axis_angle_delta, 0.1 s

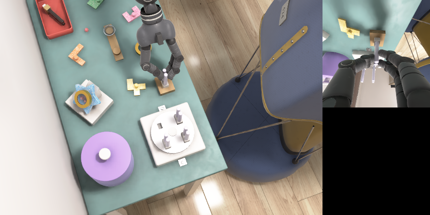R 484 78 95, -21 53 -82, -93 -38 -1, 4, tips 0 -13 176, 15 14 178, -15 13 178. Camera 472 556 1202, 1 -31 -95, -100 -4 0

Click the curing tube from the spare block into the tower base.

position: 0.0 0.0 0.1; gripper: 0.0; thumb: 0.0 2.4 -1.3; index: 0.0 -1.9 -0.9; middle: 0.0 -1.9 -0.9
